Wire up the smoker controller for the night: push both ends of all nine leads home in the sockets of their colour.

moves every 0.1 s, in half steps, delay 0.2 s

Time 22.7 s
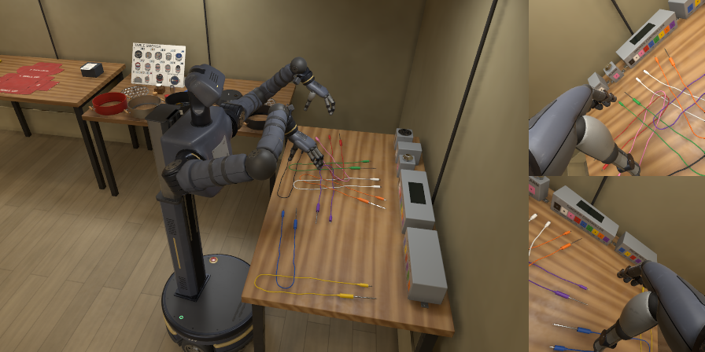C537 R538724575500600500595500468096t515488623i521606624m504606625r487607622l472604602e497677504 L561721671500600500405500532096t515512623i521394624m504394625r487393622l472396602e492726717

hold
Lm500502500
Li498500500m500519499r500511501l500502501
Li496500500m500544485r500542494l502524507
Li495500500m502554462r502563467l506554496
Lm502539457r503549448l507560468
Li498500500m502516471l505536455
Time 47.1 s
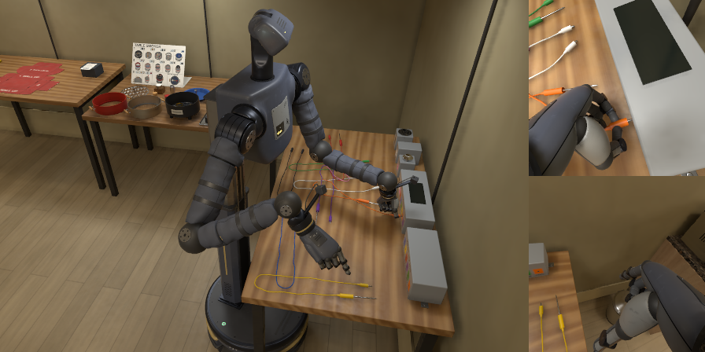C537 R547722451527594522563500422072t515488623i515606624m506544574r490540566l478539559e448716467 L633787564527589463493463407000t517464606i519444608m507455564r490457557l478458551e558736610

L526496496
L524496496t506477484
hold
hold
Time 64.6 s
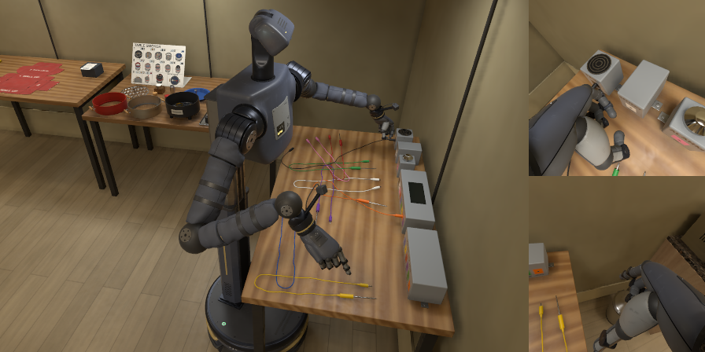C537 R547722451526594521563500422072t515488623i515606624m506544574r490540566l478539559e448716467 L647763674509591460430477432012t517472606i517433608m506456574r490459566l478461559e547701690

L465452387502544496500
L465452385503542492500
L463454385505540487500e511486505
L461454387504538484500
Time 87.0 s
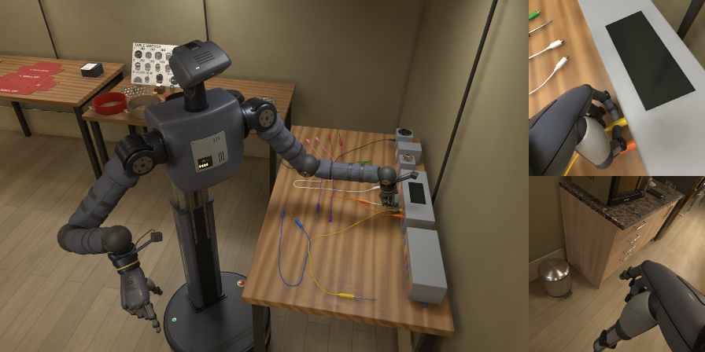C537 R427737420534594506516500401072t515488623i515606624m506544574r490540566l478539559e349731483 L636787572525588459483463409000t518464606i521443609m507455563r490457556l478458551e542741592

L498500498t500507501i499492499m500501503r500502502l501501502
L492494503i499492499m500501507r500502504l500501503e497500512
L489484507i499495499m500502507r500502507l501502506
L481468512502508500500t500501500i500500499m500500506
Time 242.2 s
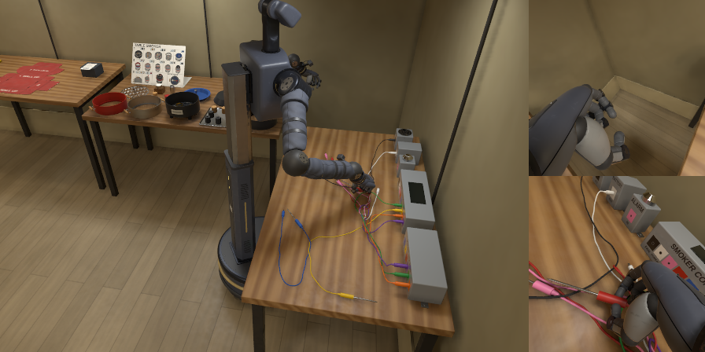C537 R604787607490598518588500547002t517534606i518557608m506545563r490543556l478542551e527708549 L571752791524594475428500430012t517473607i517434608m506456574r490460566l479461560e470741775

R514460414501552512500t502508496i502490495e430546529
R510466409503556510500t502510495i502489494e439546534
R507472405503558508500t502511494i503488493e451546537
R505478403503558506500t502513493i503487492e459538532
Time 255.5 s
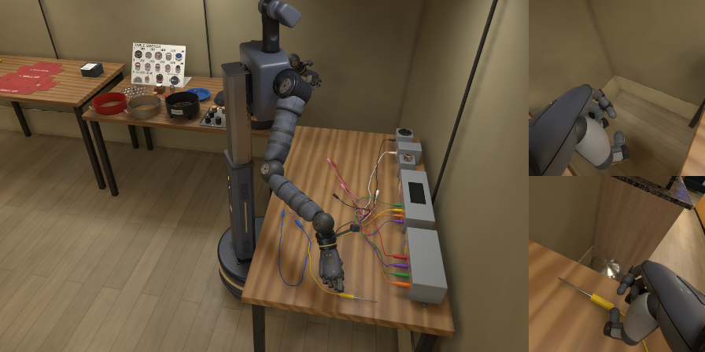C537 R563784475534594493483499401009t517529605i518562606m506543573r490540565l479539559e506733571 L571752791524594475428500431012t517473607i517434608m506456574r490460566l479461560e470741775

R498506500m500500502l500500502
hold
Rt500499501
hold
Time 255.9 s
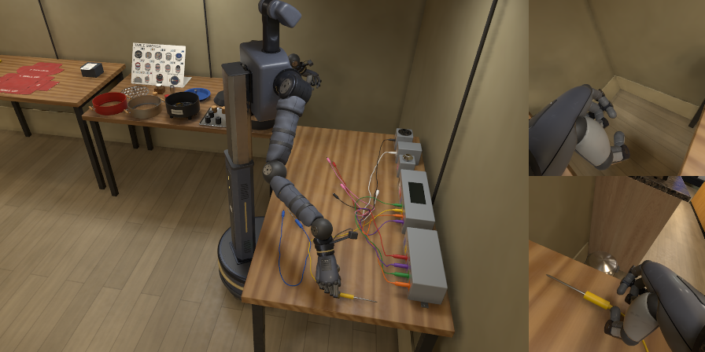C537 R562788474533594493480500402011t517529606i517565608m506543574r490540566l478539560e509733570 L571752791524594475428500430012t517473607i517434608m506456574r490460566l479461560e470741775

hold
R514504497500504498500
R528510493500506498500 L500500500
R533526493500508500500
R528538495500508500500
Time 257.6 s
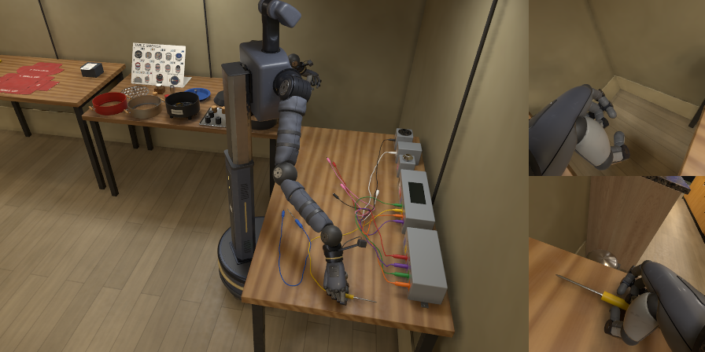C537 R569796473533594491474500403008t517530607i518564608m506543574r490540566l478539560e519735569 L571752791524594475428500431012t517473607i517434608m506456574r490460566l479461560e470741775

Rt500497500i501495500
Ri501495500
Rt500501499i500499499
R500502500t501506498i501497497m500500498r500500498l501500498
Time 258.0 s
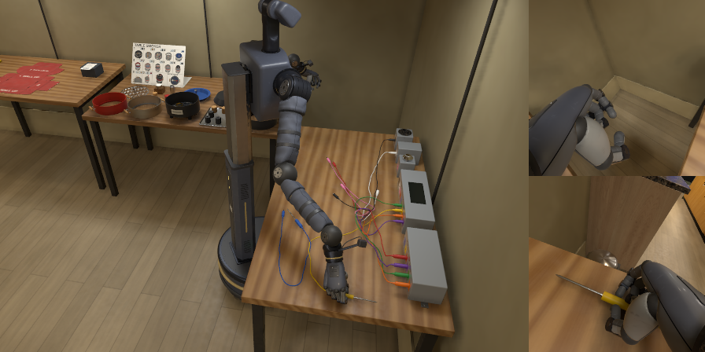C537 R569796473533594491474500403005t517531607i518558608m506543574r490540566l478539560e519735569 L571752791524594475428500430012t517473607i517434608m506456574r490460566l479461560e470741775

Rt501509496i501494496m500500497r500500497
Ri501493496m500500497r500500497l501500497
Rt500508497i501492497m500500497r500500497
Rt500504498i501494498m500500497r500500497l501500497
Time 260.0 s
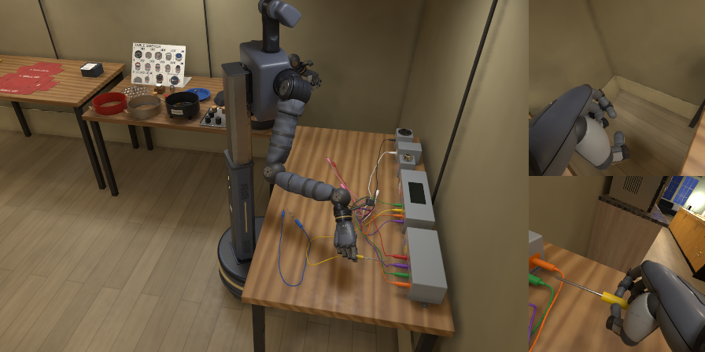C537 R580776501528592472477478405002t518534606i519557608m506545563r490543557l478542551e509746587 L571752791524594475428500430012t517473607i517434608m506456574r490460566l479461560e470741775

R540532583484498503500e507520550
R536534559488498503500t501505497i502493496m500501499e503506516
R529534531492498503500t500502499i501495498r500501499l500500499e501496486
R521526510i501496498e502492476
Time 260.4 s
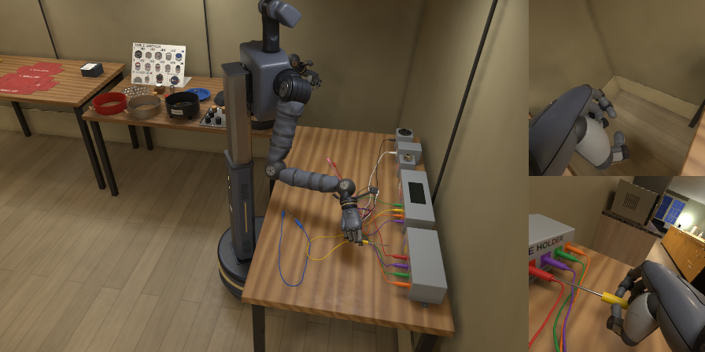C537 R589781522526588460479465409002t517534606i518557608m506545563r490543556l478542551e510752602 L571752791524594475428500430012t517473607i517434608m506456574r490460566l479461560e470741775

R510514501m500499501r500500501l500499500e503494484
R504504500t500502499l501499501
hold
hold
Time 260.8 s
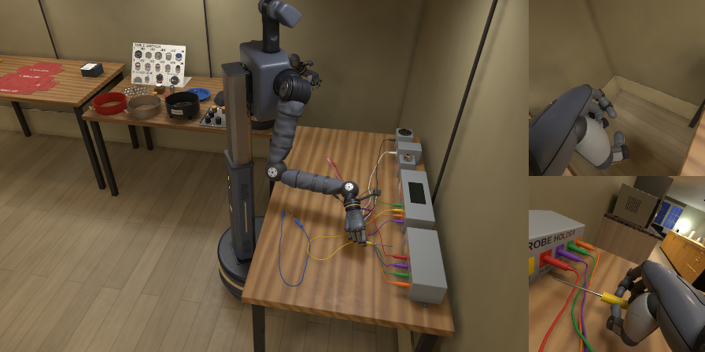C537 R593786524525587458480462410002t517534606i519557608m506545563r490543556l478541551e511751599 L571751791524594475428500431012t517473607i517434608m506456574r490460566l479461560e470741775

R512502499500500498500e507498487
R526506498500502496500e519500484
R538506495499504494500e533504491
R542504496499504494500
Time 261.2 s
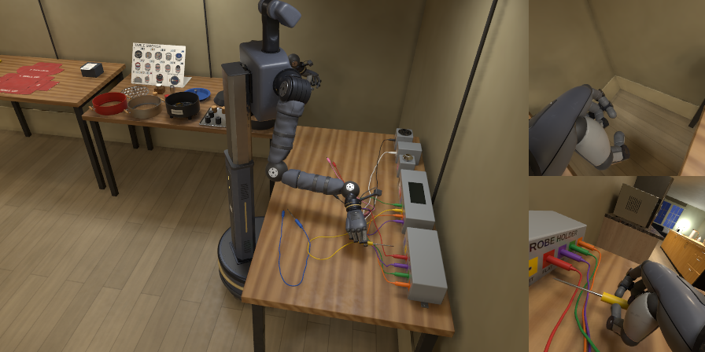C537 R595786524526587458479462410002t517533607i519557608m506544563r490543557l479541552e512751598 L571752791524594475428500431012t517473607i517434608m506456574r490460566l479461560e470741775

R534502497
R520500496
R510498497
R506500499
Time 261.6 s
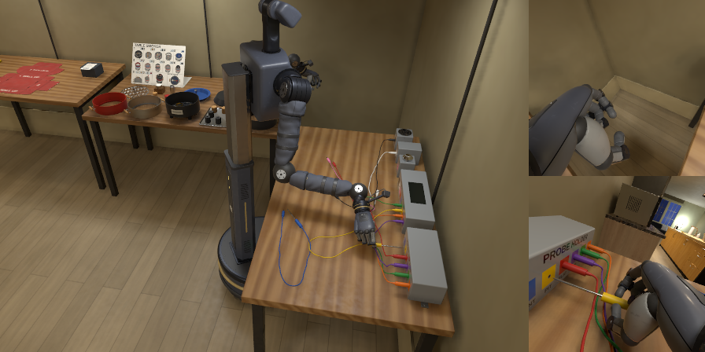C537 R603787523528586457476463410002t517533607i519557608m506544563r490543557l479541552e519752596 L571752791524594475428500430012t517473607i517434608m506456574r490460566l479461560e470741775

R506500499
R508500497
R508498499
R508498499
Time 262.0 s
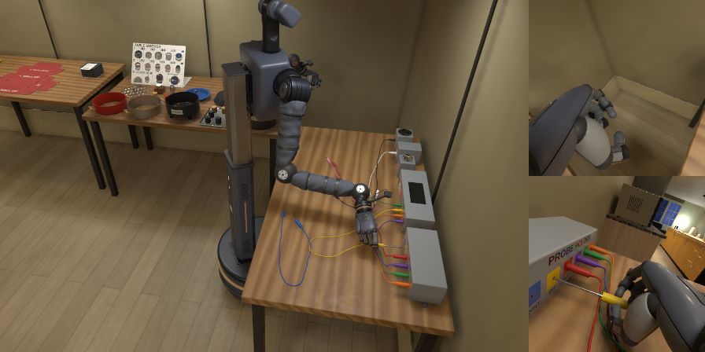C537 R605787523528586457476463410002t517533607i519557608m506544563r490543557l479541552e521752596 L571752791524594475428500431012t517473607i517434608m506456574r490460566l479461560e470741775

R510498499t501503498i501495497
R512500499t502504498i501494497r500500499
Ri501493496l500501500
Rt502505498i501492496
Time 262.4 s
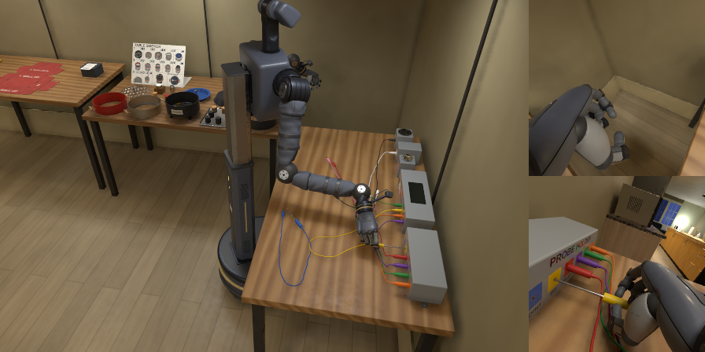C537 R605787522528586457476463410002t516534606i519557608m506544563r490543557l479541552e522752596 L571752791524594475428500431012t517473607i517434608m506456574r490460566l479461560e470741775

Rt502506497i502492495m500501499
Rt502507497i502491495l500500499
hold
hold
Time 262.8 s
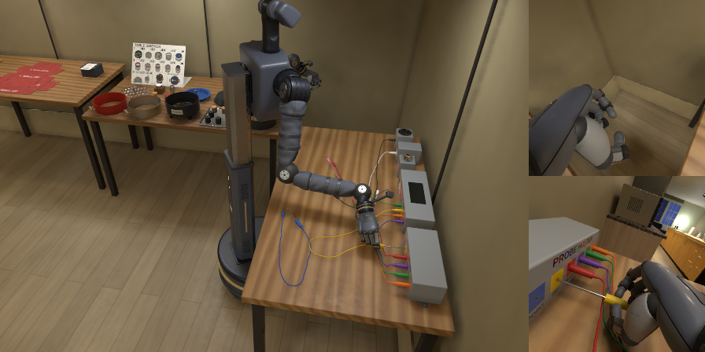C537 R606787522528586457476463410002t517534606i519557608m506545563r490543556l478542551e523752595 L571752791524594475428500431012t517473607i517434608m506456574r490460566l479461560e470741775

R494500501t502508496i502490494
R482498504t502512493i502486491
R472500505t502511494i501488492
R468500505t501507497i499492495r499501499
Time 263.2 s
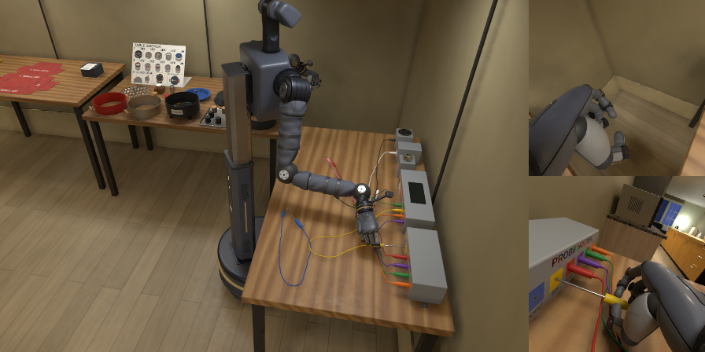C537 R605787523528586457477463410002t517534606i521557608m506545563r490543556l478542551e522752596 L571752791524594475428500430012t517473607i517434608m506456574r490460566l479461560e470741775

R476500504t501505498i500493496
hold
hold
hold
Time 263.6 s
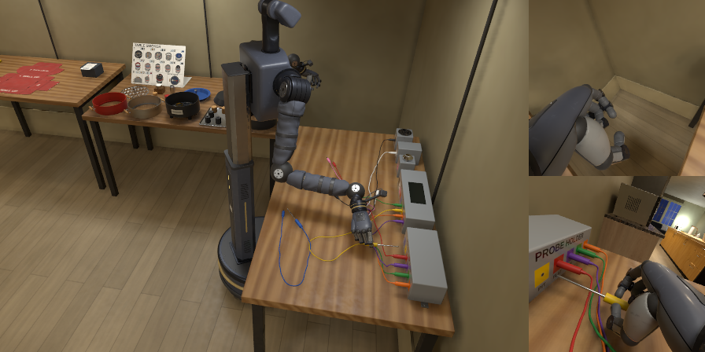C537 R600787524528586457476463410002t518534606i519557608m506545563r490544556l478542550e517752597 L571752791524594475428500430012t517473607i517434608m506456574r490460566l479461560e470741775

hold
hold
hold
R512500497501496506500
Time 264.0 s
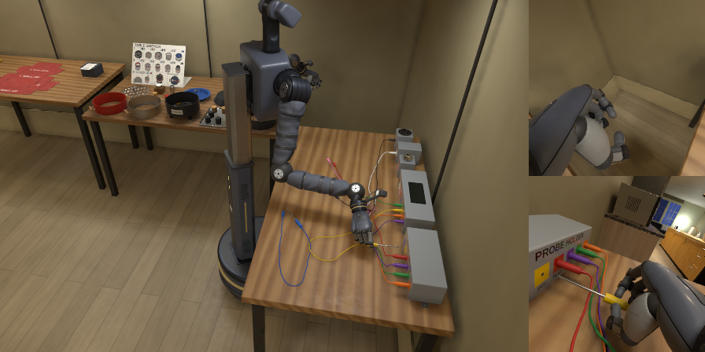C537 R600787523528586457476463410002t518534606i519557608m506545563r489544556l478542550e517752597 L571752791524594475428500430012t517473607i517434608m506456574r490460566l479461560e470741775

R522500494501494512500
R522498494501496512500
R518498496
R512498497
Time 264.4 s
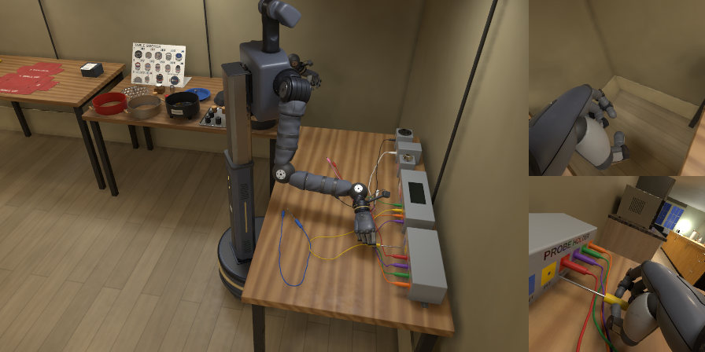C537 R602787523524588458481462409002t518534606i519557608m506545563r489544556l478542550e519752595 L571752791524594475428500431012t517473607i517434608m506456574r490460566l479461560e470741775

R508500499
R508500499
R508500499e503496492
R506500499
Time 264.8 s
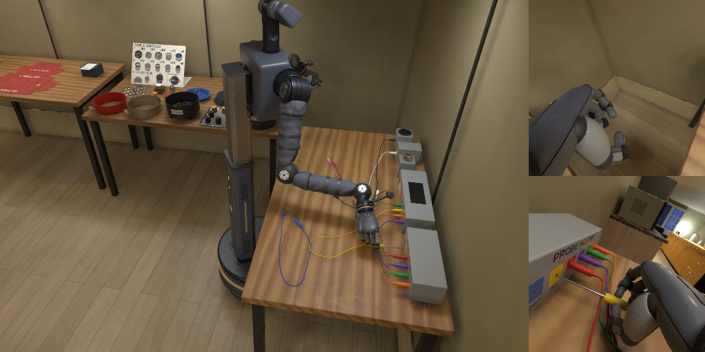C537 R605787522523588458482462409002t518534606i519557608m506545563r489544556l478542550e522752594 L571752791524594475428500431012t517473607i517434608m506456574r490460566l479461560e470741775

R508498497t501506497
R510500497t501507496i501491494
R512500499t502509496i502490494
Rt503510495i503488493
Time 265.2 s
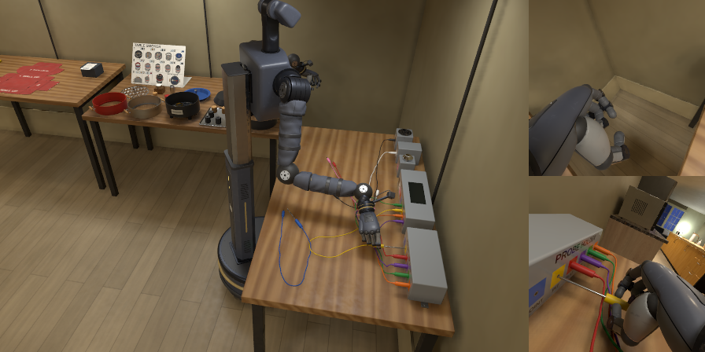C537 R606787522523588458482462409002t517534606i519557608m506545563r489544556l478542550e523751593 L571752791524594475428500431012t517473607i517434608m506456574r490460566l479461560e470741775

Rt503511494i503487491
Rt503513493i499486490
Rt503509495i497490493
Rt502505497i501493496
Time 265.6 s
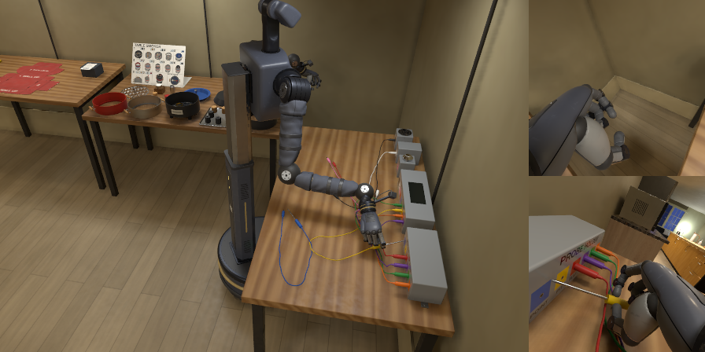C537 R607787522523588459482462409002t517534607i520557608m506545563r489544556l478542550e524751593 L571752791524594475428500430012t517473607i517434608m506456574r490460566l479461560e470741775

hold
hold
R500500498
hold
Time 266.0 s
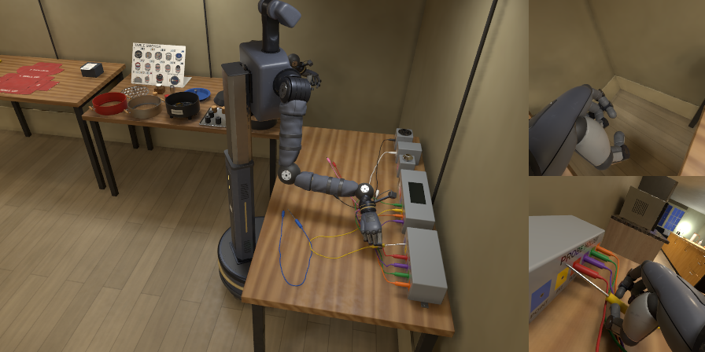C537 R607787522523588458482462409003t518533607i518557608m506545562r489544556l478542550e524751593 L571752791524594475428500430012t517473607i517434608m506456574r490460566l479461560e470741775

R498498500
hold
hold
hold
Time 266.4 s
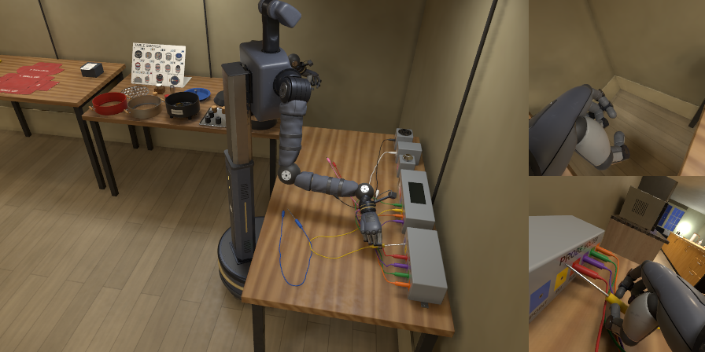C537 R607787522523588458482462409003t518533607i518557608m506545562r489544556l478542550e524751593 L571752791524594475428500430012t517473607i517434608m506456574r490460566l479461560e470741775

hold
R490500503
R480500504
R472500505
R470500505
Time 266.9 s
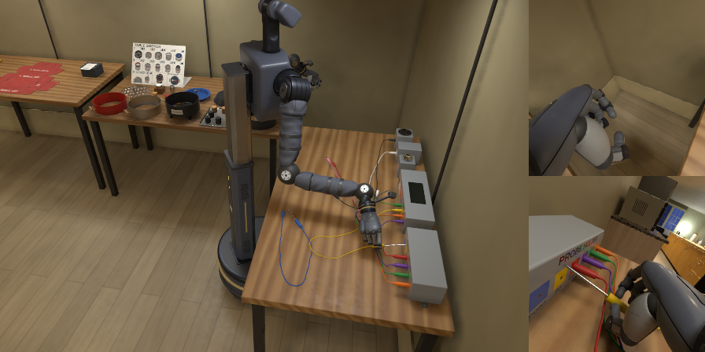C537 R606787522523588458482462409003t519533607i518557608m506545562r489544556l478542550e523751593 L571752791524594475428500431012t517473607i517434608m506456574r490460566l479461560e470741775

R480500504
hold
hold
hold
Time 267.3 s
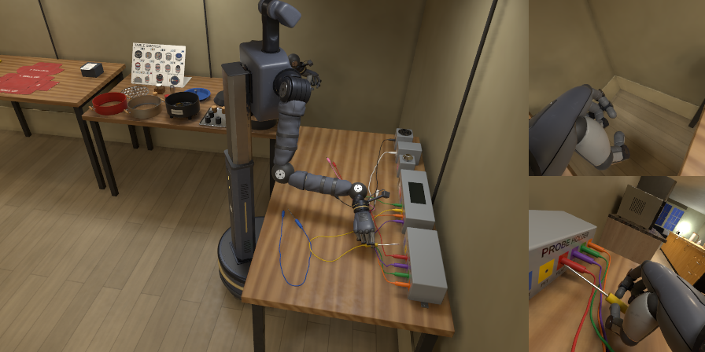C537 R601787523523588459482462409003t519533607i518557608m506545562r489544556l478542550e518751595 L571752791524594475428500431012t517473607i517434608m506456574r490460566l479461560e470741775

Rt499506496
hold
R502500500
hold
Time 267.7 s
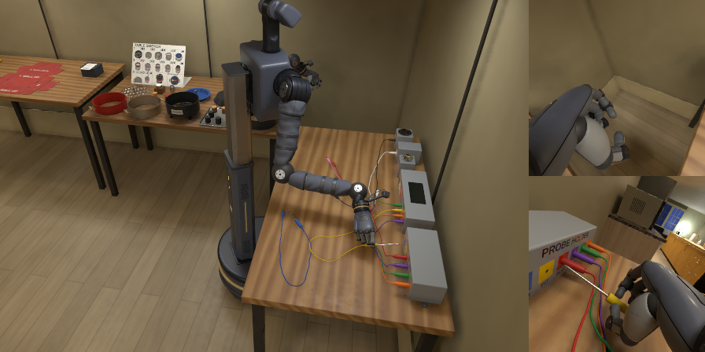C537 R601787523523588459482462409003t518533607i518557608m506545562r489544556l478542550e518751595 L571752791524594475428500431012t517473607i517434608m506456574r490460566l479461560e470741775

hold
hold
R504498500503498508500
R510496499503496516500
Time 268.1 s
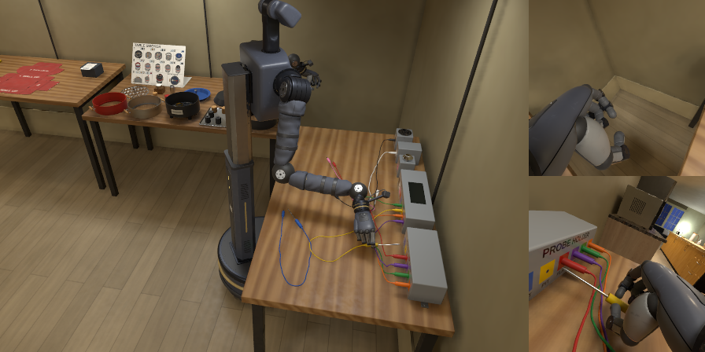C537 R601787523523588458482462409003t518533607i518557608m506545562r489544556l478542550e518751595 L571752791524594475428500431012t517473607i517434608m506456574r490460566l479461560e470741775

R514496499506496522500
R516496499506498524500
R516498499504498518500
R514498499
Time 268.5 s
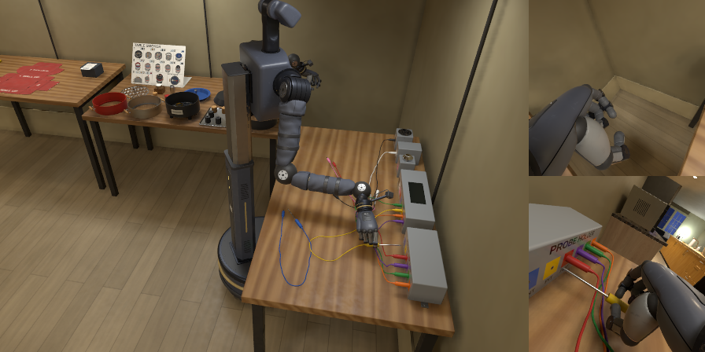C537 R603786523515591461488463408003t518533607i518557608m506545562r489544556l478542550e522751592 L571752791524594475428500431012t517473607i517434608m506456574r490460566l479461560e470741775

R510498499500500502500
R506500497500500502500
R506500497
R508500499
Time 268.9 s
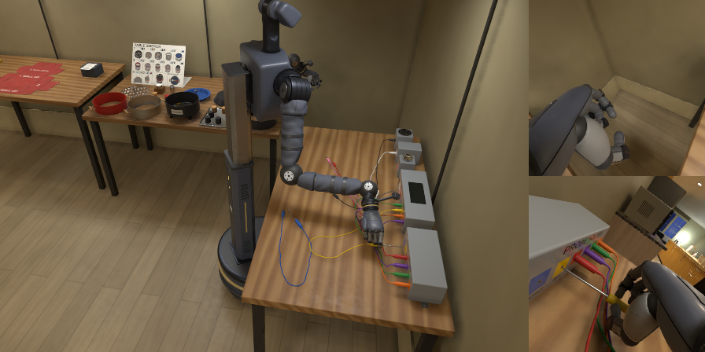C537 R605786522508593463491464407003t518533607i518557608m506545562r489544556l478542550e527750590 L571752791524594475428500431012t517473607i517434608m506456574r490460566l479461560e470741775

R508500499
R508498499
R510498499t501508496i502491495
R510500499t501509495i502490494
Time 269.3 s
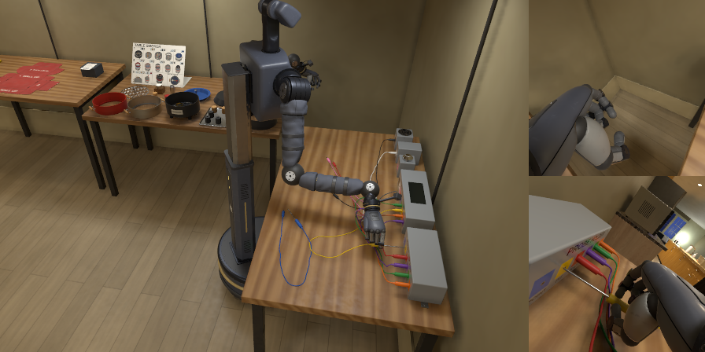C537 R606786522507593463491464407003t517533607i518557608m506545562r489544556l478542550e528750590 L571752791524594475428500431012t517473607i517434608m506456574r490460566l479461560e470741775

Rt502511494i503488493
Rt502512493i503487492
Rt502513492i502486491
hold
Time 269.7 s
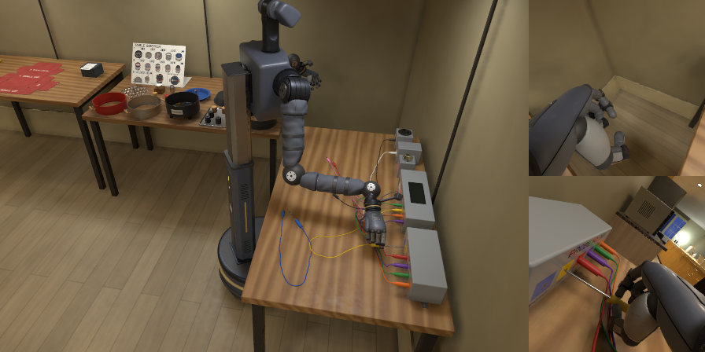C537 R607786522507593463491464407002t516534606i520557608m506545562r489544556l478542550e529750590 L571752791524594475428500431012t517473607i517434608m506456574r490460566l479461560e470741775

Rt504513493
hold
hold
R494500503
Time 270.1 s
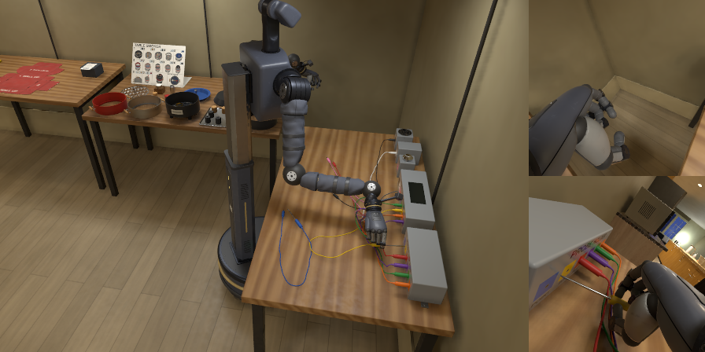C537 R608786522507593463492464407002t515534606i518557608m506545562r489544556l478542550e529750590 L571752791524594475428500430012t517473607i517434608m506456574r490460566l479461560e470741775

R484500503
R470502505t503511494i503487491e470498499
R466500505t502507496i502491494
R476498504t501504498i501493496
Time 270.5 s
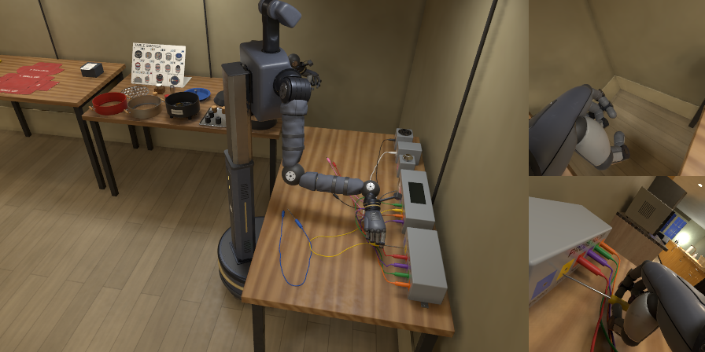C537 R606786522507593463492464407002t516534606i518557608m506545562r489544556l478542550e528750590 L571752791524594475428500430012t517473607i517434608m506456574r490460566l479461560e470741775

hold
hold
hold
hold
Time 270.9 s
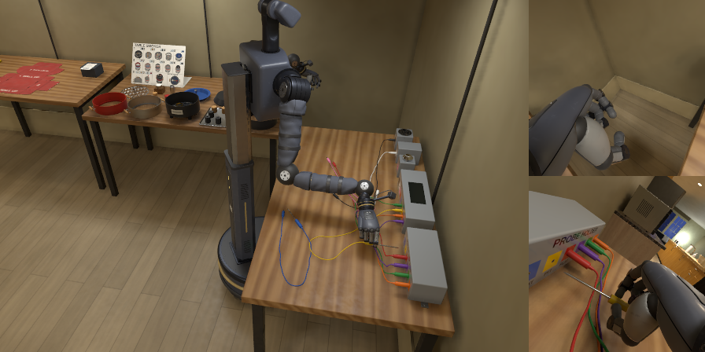C537 R601786523507593463492464407002t517534606i518557608m506545562r489544556l478542550e523750590 L571752791524594475428500430012t517473607i517434608m506456574r490460566l479461560e470741775

R490494501
R480486504t501504498i501494496
R464476505495502494500t501503498
R448466503493506489500i501495497
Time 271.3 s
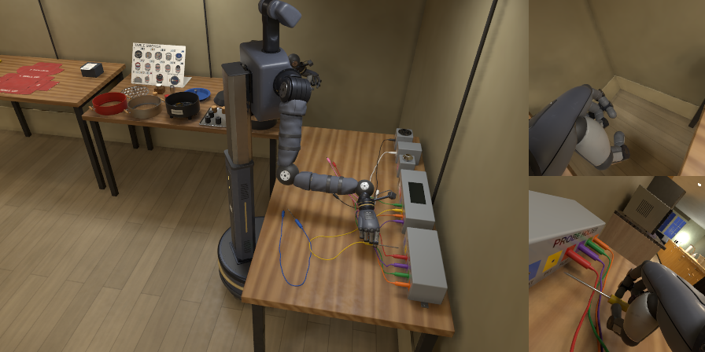C537 R601786523507593463492464407002t517534606i518557608m506545562r489544556l478542550e522750590 L571752791524594475428500430012t517473607i517434608m506456574r490460566l479461560e470741775

R421462495499508484500t501502498
R402466485508508479500e402472501
R398490479524506476500t500502499m500500501r500499501l501500501e392454484
R407516476538502476500e407454489
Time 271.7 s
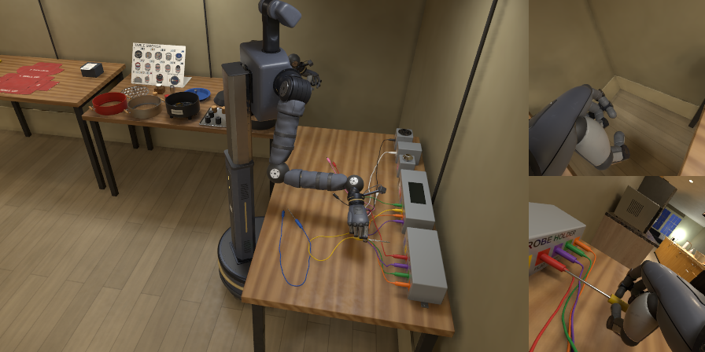C537 R589779523513591461485462408003t517534606i518557608m506545562r489544556l478542550e510749594 L571752791524594475428500430012t517473607i517434608m506456574r490460566l479461560e470741775

R436532480538498480500e437466496
R465536487533496485500t500503498
R483534494523498490500t500502498
R492530497512500495500
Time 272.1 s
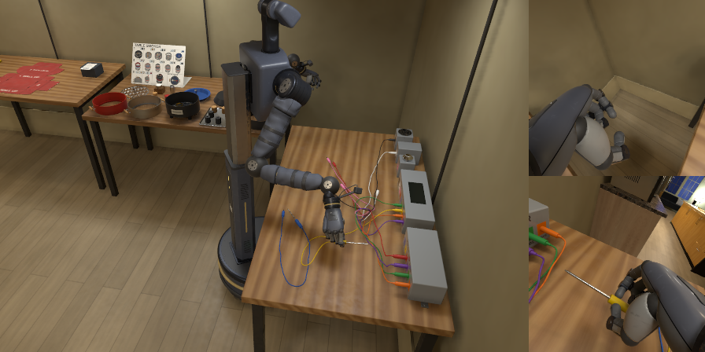C537 R570781520528594482479488403003t517533607i518557608m506545563r490543557l478542551e491740592 L571751791524594475428500431012t517473607i517434608m506456574r490460566l479461560e470741775

R496528500504500498500m500499501
R500526502
R500524500
R500520500
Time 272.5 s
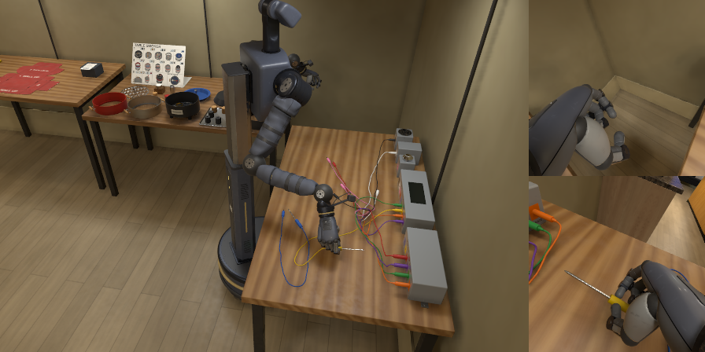C537 R568788519534594493480500402003t517534606i518557608m506545564r490543557l478542551e489739592 L571752791524594475428500430012t517473607i517434608m506456574r490460566l479461560e470741775

R500518500
R500518500
R500516500
R500514500
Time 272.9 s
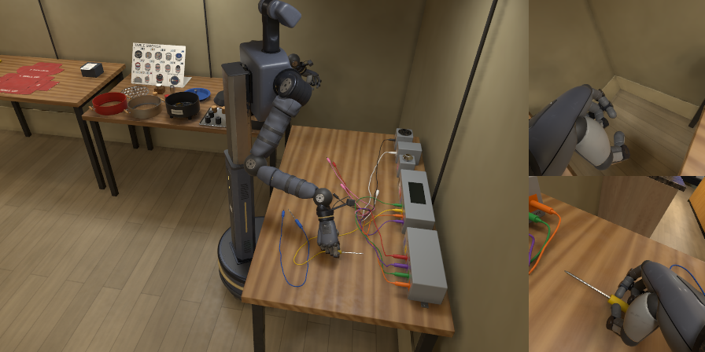C537 R568792519534594493480500402002t517534606i518557608m506544564r490543557l478542551e490740593 L571752791524594475428500430012t517473607i517434608m506456574r490460566l479461560e470741775

R500512500
R500508500
R500506500t500502499
Rt500503499i501494497m500500499
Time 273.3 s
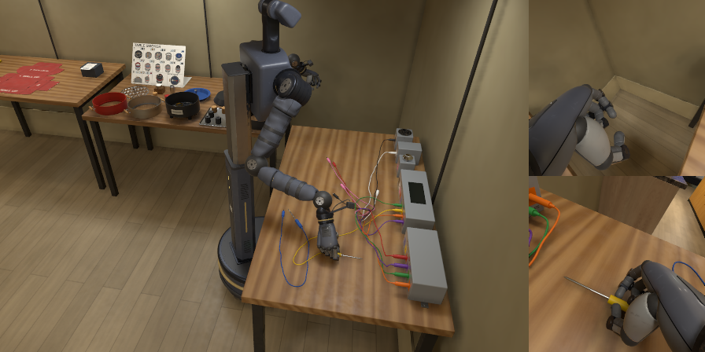C537 R568795519534594493480499402002t517534606i518557608m506544564r490543557l478542551e491741594 L571752791524594475428500431012t517473607i517434608m506456574r490460566l479461560e470741775

Rt500504498i501493496m500501499
Rt500505498
Rt500504498i501494497
Rt500501499i500498499m500499500
R500502500t500499500i500501500
Rt500497500i500502500
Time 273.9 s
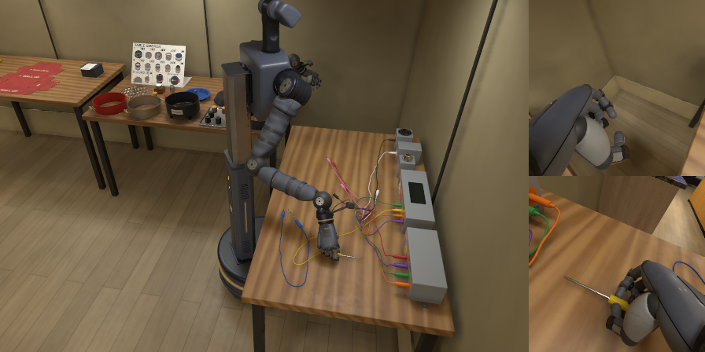C537 R568796519534594492480499402002t518534606i518557608m506545563r490543557l478542551e491741594 L571752791524594475428500431012t517473607i517434608m506456574r490460566l479461560e470741775

R500500500t500496501i500503500
R500496500t500495502i500504500
R498490500t500495500i499507500m500499505r500500503l500499501e493492491
R498474500t500498500i499505500m500500506r500500504l501498505
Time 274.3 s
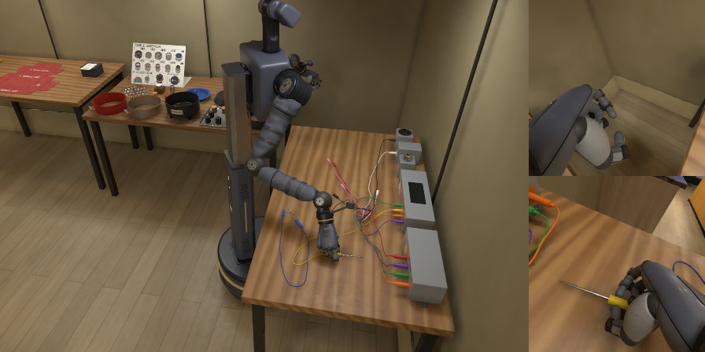C537 R568796519533594493480500402007t518530606i518560608m506544563r490543557l478542551e491742594 L571752791524594475428500430012t517473607i517434608m506456574r490460566l479461560e470741775

R496456500m500500506r500499503l500499504
R490438501m500500506r501497504l500499502
R484428503r500498505l500500502
R484434503m500500503
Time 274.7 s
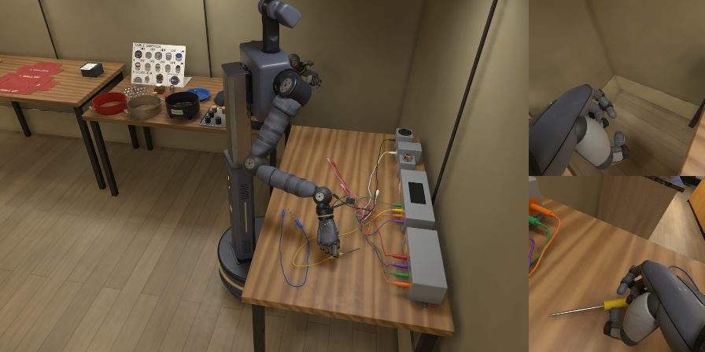C537 R567788519534594493480500402012t518527607i517566608m506544570r490542561l478540555e489739592 L571752791524594475428500430012t517473607i517434608m506456574r490460566l479461560e470741775

R484444501r500500502e477474486
R488458501r500500501l500500502e481478488
R492474501r500500501e489488495
R498488500
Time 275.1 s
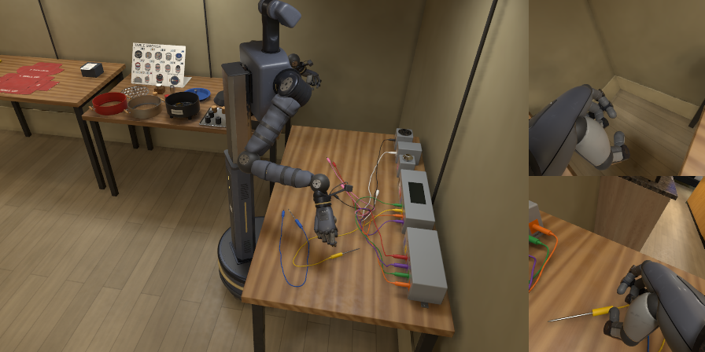C537 R564774520533594492480499402012t518527607i517566608m506543574r490540565l478540557e484735590 L571752791524594475428500431012t517473607i517434608m506456574r490460566l479461560e470741775

R500496500
hold
Rl501499501
R500502500502498500500
R498508498502492500500
